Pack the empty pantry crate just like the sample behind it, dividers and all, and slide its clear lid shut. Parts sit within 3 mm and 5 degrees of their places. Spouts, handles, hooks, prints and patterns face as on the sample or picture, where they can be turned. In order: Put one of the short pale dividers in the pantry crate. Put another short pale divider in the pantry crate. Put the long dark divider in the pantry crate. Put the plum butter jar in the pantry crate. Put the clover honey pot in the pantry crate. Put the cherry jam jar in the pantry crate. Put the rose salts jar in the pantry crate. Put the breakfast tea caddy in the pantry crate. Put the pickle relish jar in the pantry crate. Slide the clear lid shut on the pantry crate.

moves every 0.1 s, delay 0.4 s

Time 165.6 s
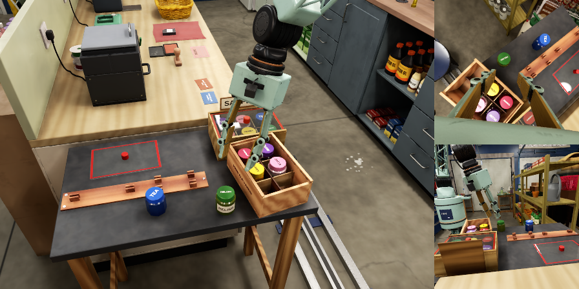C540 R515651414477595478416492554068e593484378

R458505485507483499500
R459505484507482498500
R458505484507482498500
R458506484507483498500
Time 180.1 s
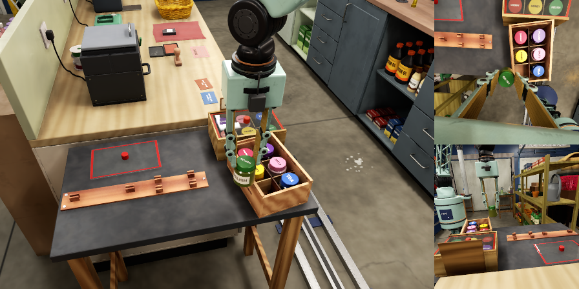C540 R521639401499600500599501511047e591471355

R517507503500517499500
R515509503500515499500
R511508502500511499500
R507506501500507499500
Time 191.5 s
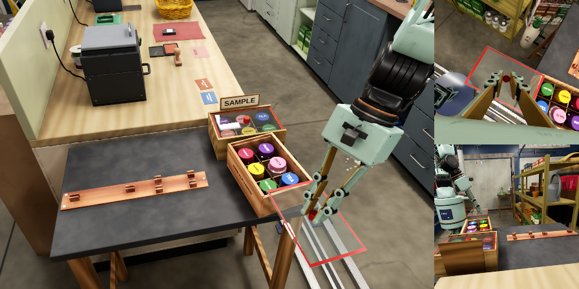C540 R559652368467591475437498578021e612463364

hold
R498500505
R496500510
R495500511
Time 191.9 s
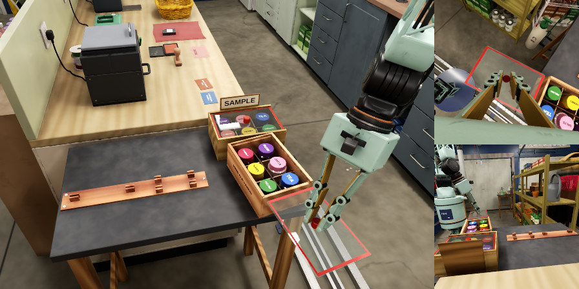C540 R560656367470592473433500574021e609466367

R496501510
R497501510
R496501511
R493500516
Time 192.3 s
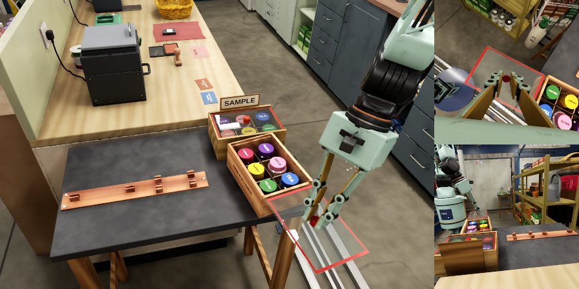C540 R560656368470592473433500574021e609466367

R491500522
R488500529
R487500533
R486500536
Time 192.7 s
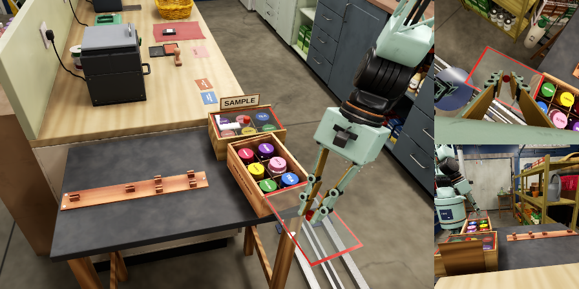C540 R558657373470591473433501574021e609467369

R485500537
R485500536
R485500536
R485500536
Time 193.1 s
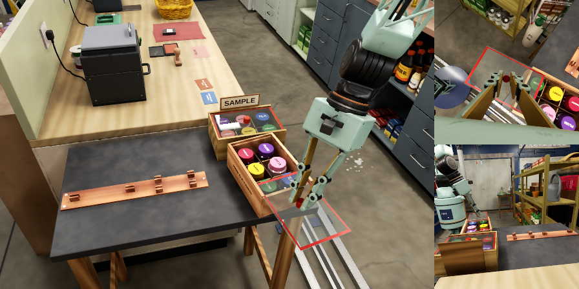C540 R553657384471591472433501574021e609471374

R485500536
R485500535
R487500533
R489500526
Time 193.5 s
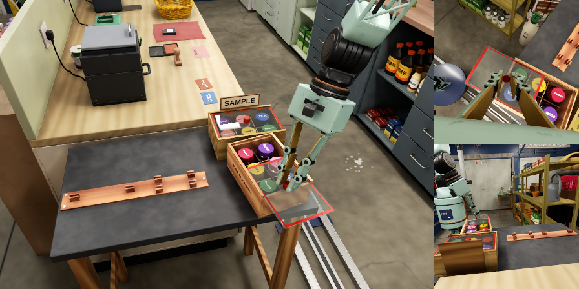C540 R547657399471591472433501574021e608475381

R493500518
R495500512
R496500510
R496500508
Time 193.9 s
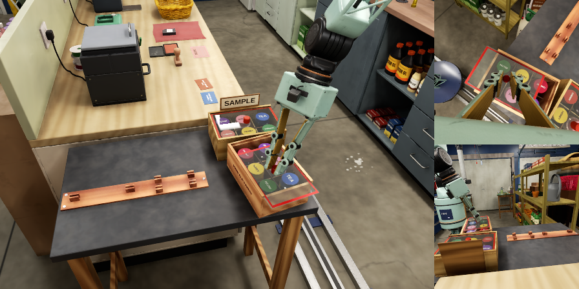C540 R542657412471592472433501574021e607481387

R497500507
hold
hold
hold
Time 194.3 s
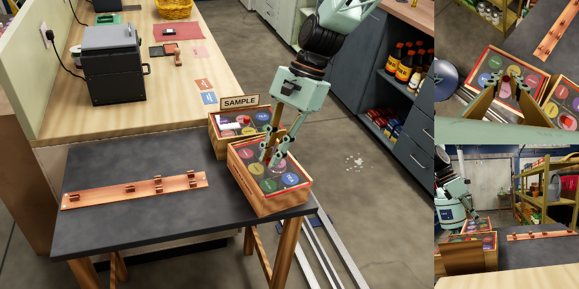C540 R539657420471592472433501574021e606483389

R499500500500500500521
hold
hold
hold
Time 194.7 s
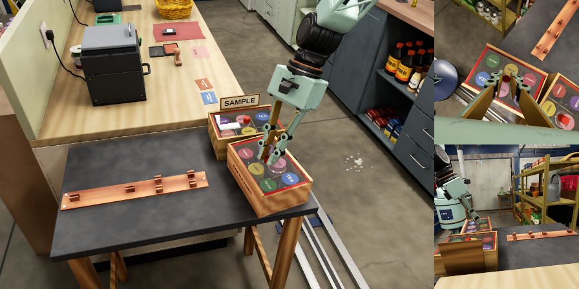C540 R538657422471592472433501574021e606484390

R500500501
hold
hold
hold
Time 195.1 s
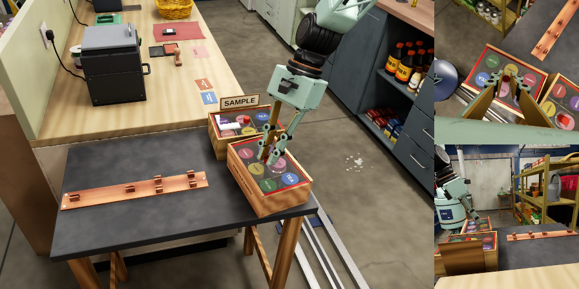C540 R538657422471592472433501574021e606484390

hold
hold
R502488501
R503475502
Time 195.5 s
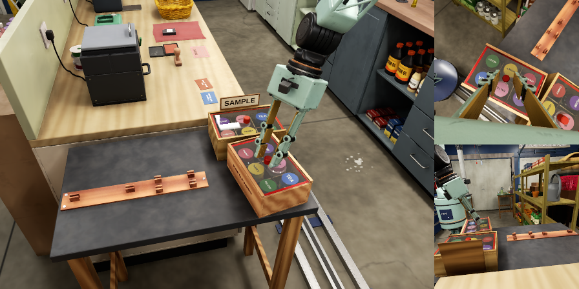C540 R538657422470592473433501574042e606484390

R506459505
R507451507
R509449508500500500500
R509453508
R507465507
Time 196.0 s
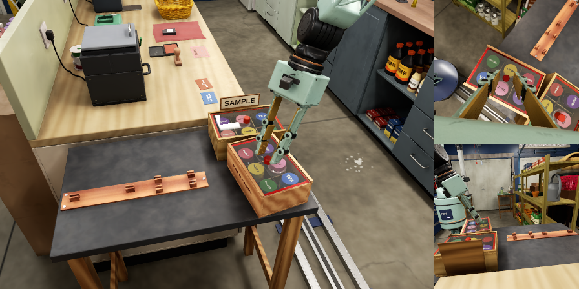C540 R538654422470591473433501574042e608481388

R505477505
R502490502
hold
R500500500
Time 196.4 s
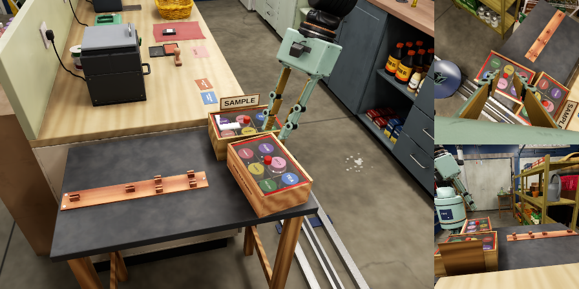C540 R542632425470592474434499575042e617471381

hold
hold
hold
hold
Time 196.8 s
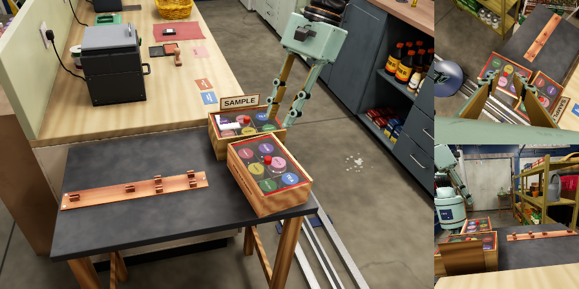C540 R543626427470592473433500575042e619468379

hold
hold
hold
hold
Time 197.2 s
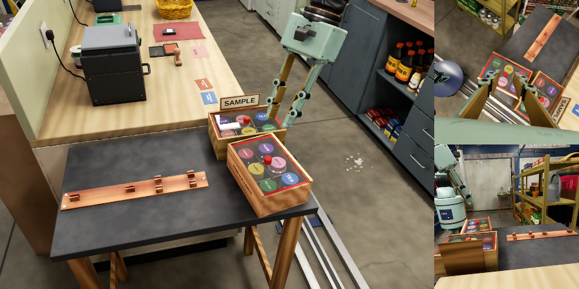C540 R543626427470592473433500575042e619468379

hold
hold
hold
hold
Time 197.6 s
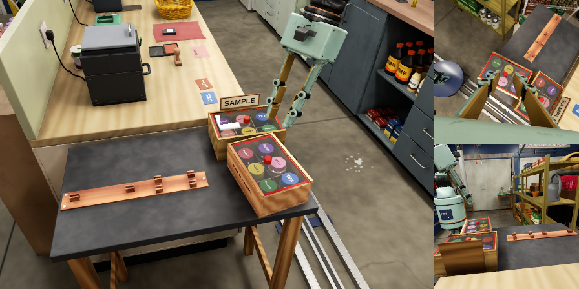C540 R543626427470592473433500574042e619468379

done
